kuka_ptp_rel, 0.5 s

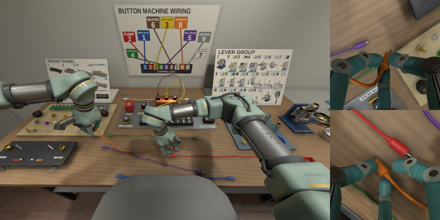R joints 84 8 -98 104 -141 124 140, 408 -27 19, 2 -30 -95, -7 95 -30, 24, tips 0 -20 146, 17 10 147, -17 10 147. L joints 105 54 -104 120 -134 123 111, 424 333 129, 0 29 -96, 0 96 29, 9, tips 0 13 144, 9 -7 144, -9 -8 145. Torso joints 307. Base. Head 0 42. Camera 108 2 547, 74 0 -68, 0 -100 0

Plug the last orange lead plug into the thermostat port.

R: PTP_REL {A1 0.03, A2 0.25, A3 -0.04, A4 0.22, A5 -0.02, A6 -0.04, A7 0.00}
R: GRIP(17.7)
R: SET_index({index_x -4.3, index_y -2.2, index_z -0.2})
R: SET_middle({middle_x 4.6, middle_y -2.2, middle_z -0.4})
L: PTP_REL {A1 0.02, A2 0.06, A3 0.01, A4 0.10, A5 -0.01, A6 0.01, A7 0.03}
L: GRIP(0.0)
